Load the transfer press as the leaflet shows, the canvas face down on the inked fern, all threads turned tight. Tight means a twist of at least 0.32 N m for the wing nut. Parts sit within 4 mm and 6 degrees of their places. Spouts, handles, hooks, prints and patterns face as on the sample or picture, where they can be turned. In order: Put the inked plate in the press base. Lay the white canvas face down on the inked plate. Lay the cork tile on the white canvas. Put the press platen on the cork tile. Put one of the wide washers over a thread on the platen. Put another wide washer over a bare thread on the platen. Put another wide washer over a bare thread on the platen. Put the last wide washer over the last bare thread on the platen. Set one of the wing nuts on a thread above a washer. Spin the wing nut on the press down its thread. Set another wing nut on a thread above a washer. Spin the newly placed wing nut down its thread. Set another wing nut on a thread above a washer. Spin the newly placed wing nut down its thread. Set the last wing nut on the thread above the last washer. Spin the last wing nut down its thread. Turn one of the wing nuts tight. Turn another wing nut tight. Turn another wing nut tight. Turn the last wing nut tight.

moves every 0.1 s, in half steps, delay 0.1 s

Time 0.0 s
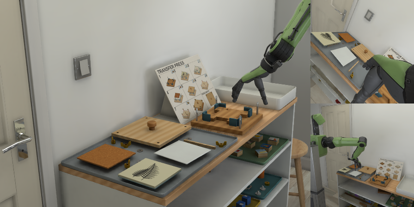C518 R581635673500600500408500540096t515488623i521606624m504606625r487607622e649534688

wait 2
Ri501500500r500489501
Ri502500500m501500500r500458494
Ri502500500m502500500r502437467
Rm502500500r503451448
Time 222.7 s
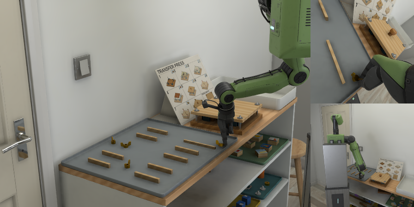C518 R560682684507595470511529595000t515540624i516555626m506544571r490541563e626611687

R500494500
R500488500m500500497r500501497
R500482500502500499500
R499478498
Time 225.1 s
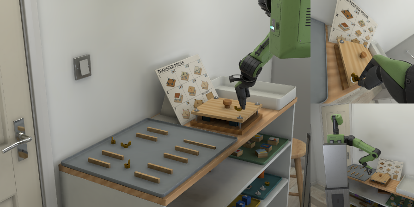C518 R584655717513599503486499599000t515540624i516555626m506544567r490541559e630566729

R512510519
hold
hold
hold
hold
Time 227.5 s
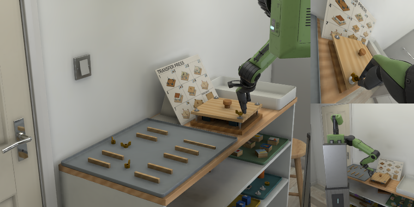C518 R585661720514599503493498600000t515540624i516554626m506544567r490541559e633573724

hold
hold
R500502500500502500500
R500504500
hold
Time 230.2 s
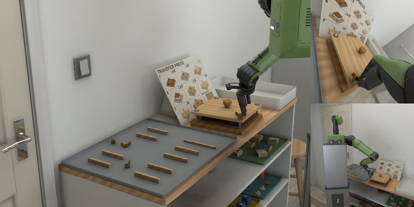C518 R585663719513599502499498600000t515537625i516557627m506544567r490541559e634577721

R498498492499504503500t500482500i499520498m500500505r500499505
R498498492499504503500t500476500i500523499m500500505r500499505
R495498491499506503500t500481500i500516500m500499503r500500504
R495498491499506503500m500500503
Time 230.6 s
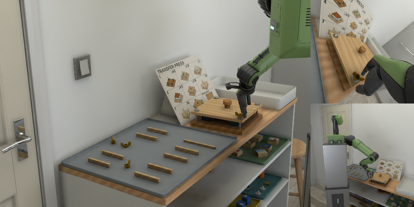C518 R584663717511599501501499600032t515515625i515581625m506544572r490540564e635578720

R496498493499506503500
R498498492499504503500
R497498490499504504500
R497498490499506504500
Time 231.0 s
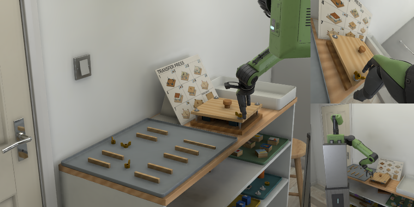C518 R583663716509600500505499600042t515508625i515586626m506544574r490541566e635579719

R497498490499506503500
R497498490499504503500
R496498493499504503500
hold
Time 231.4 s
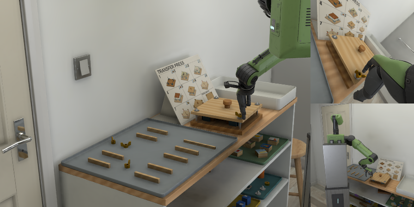C518 R582662714507600499509500600042t515508625i515586626m506544574r490541566e636580718

hold
hold
R507498496
R514498490497502499500
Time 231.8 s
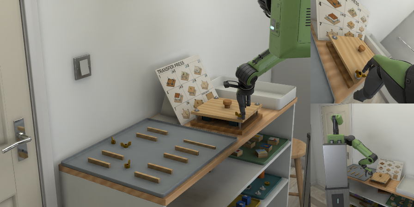C518 R582662713506600499510500600042t515508625i515586626m506544574r490541566e636580718

R516498483496502499500
R514498477494502500500
R505498475494500502500
R497498476493500504500i500497500
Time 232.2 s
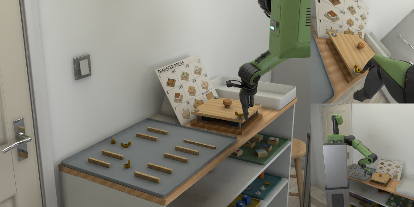C518 R585662709506600495511504599043t515508625i515588626m506544574r490541566e638580716

R487498477494500506500
R480498481494500508500i500495500
R472498490496498508500
R470500497498498507500i501494500
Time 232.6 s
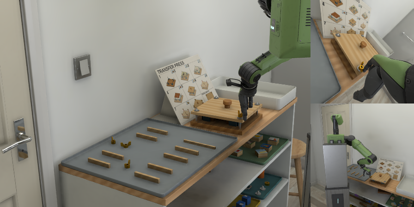C518 R581661706501600491510508599043t515508625i514588625m506544574r490541566e638582715

R471500507502498506500
R473500513504498505500i502494500
R477500520505496503500
R485502526506498498500
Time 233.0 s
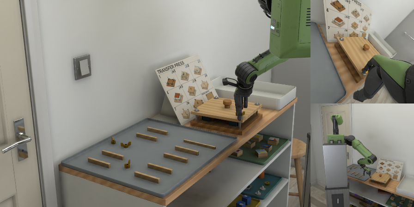C518 R576662708498600493509507599039t515508625i515580625m506544574r490541566e636583716

R496504528507498496500i501502500
R506504527507500496500i501504500
R517502522506500494500i500505500
R524502516504502492500i500506500
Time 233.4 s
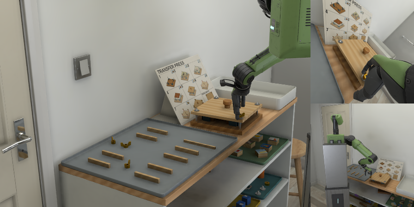C518 R577662713502600498508502600039t515508625i516581625m506544574r490541566e634582718

R527502506504502492500i499506500
R529500499502502493500i499506500
R531500491498502494500
R527500485496504495500i498505500
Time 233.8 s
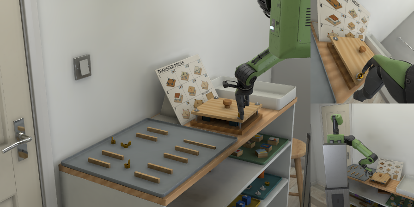C518 R583662713507600499510501600043t515508625i516588625m506544574r490541566e636580718

R519500480495504497500
R511498474494502500500i498500500
R502496472493500504500i499498500
R494498475492500507500i499496500
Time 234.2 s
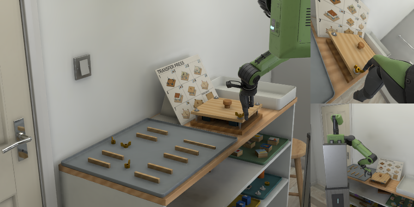C518 R585662709506600495511504599044t515508625i515591625m506544574r490541566e639581716

R485498479494500506500i500495500
R476498482496500508500i500494500
R472498490496500508500i500494500
R468500499499498509500i501494500
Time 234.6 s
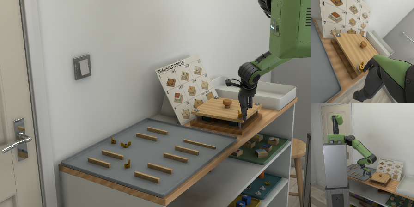C518 R581662706501600491511508599043t515508625i513589625m506544574r490541566e638583715

R469500509502496506500i502494500
R473500515503496503500
R479502521505498503500i503495501
R487502527506498500500
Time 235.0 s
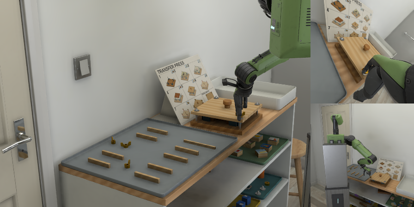C518 R575662709498600494509506599039t515508625i515580625m506544574r490541566e635583716

R500502527507498496500i501502501
R510504524506500494500i501504500
R519504519506502492500i500505500
R525502513504502492500i500506500
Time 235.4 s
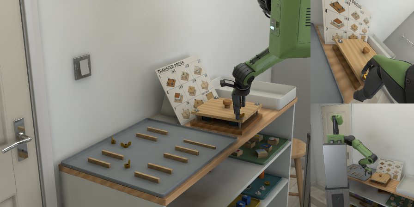C518 R577663713502600498509502600039t515508625i516581626m506544574r490541566e634582718

R529500506502502493500i499506500
R529500499500502494500i499506499
R529500491498502494500
R526498483497504497500i498504499
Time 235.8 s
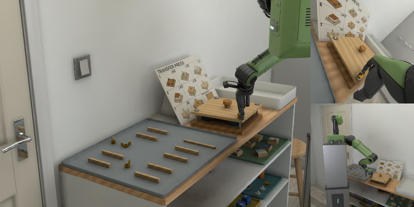C518 R583663713506600499510501600042t515508625i516587625m506544574r490541566e636580718

R518498476496504499500
R508498472494502500500i498500500
R498498473492500502500
R490498476494500506500i499497501
